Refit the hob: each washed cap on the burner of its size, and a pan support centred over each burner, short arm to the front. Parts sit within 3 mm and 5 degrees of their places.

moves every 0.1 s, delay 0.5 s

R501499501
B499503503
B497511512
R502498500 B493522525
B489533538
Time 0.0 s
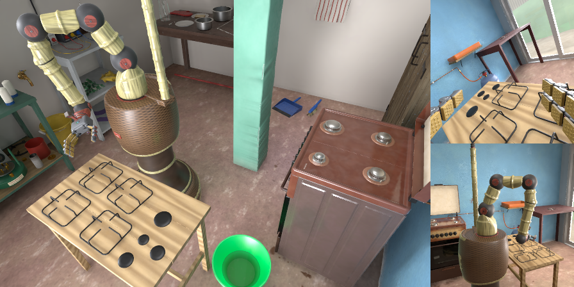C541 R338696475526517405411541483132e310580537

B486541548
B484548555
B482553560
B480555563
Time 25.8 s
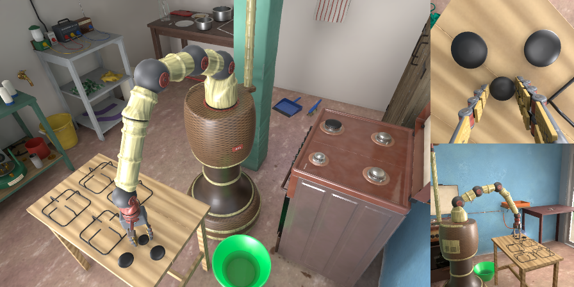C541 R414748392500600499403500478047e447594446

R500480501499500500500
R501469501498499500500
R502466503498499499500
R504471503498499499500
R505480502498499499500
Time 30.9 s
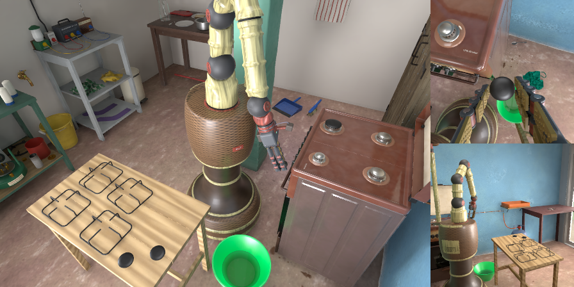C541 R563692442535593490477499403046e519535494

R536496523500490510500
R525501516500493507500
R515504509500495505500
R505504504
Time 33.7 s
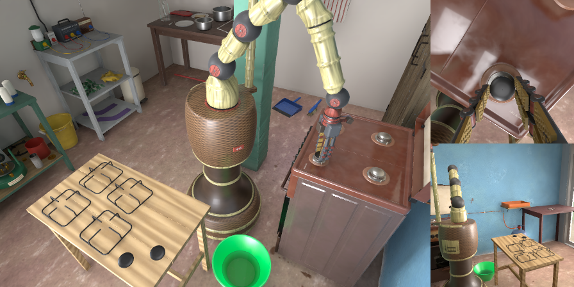C541 R611705465501600499514499401046e563546496

hold
R498499501
hold
hold
R499499501500500500513
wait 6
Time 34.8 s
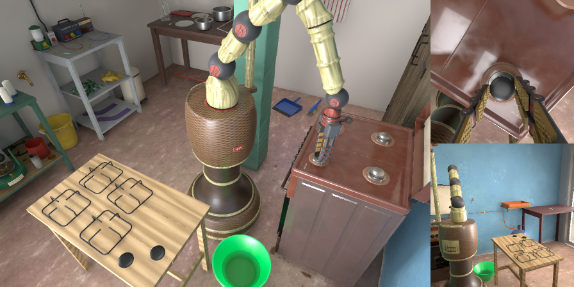C541 R611705465501600499514499401046e563546496

hold
R499493500
R499485500
R498477500500500499500
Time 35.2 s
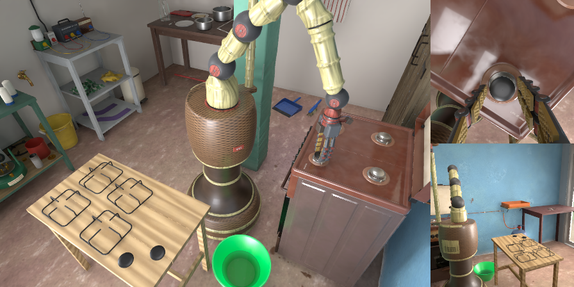C541 R611705465501600499514499401060e563546496

R497471500500501498500
R495473499501502497500
R494480497501502497500
R494489497
R497495499500501499500
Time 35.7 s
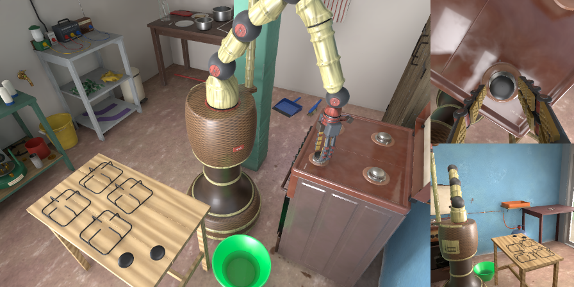C541 R611703465501600499514499401060e562545497

hold
hold
R498498500
R492497497500501499515
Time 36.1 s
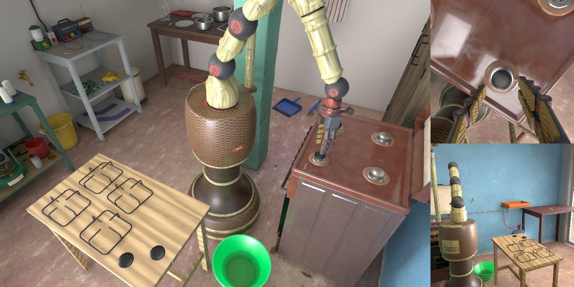C541 R609693465505600500512499401060e554538500

R482496491500503496500
R469496485501506493500
R458499481501508490500
R454501478501510488500
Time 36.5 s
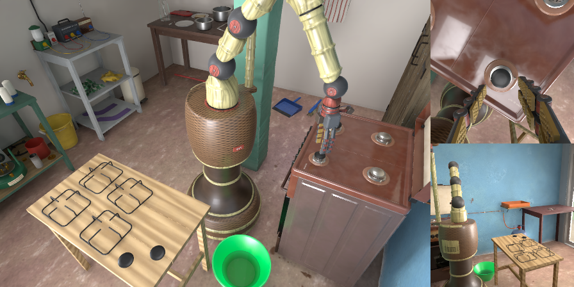C541 R609692464505600500511499401060e553538500

R453502477500511487500
R454501477499511487500
R454502477498512488500
R453502477498513488500
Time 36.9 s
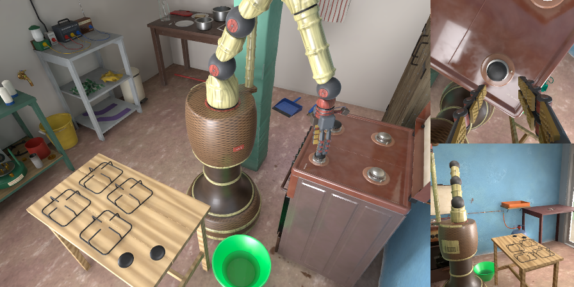C541 R602691461511599500507499400062e548536499

R452502476497513487500
R451502475496513487500
R450503475496514487500
R450504475496514488500
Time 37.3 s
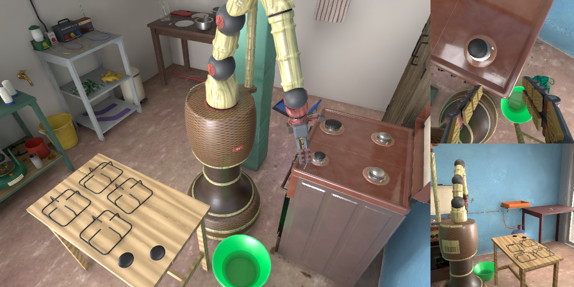C541 R581692450531595497490500401075e528534494

R450506475495514489500
R451509476495514490500
R451511477496514493500
R450511477496514496500
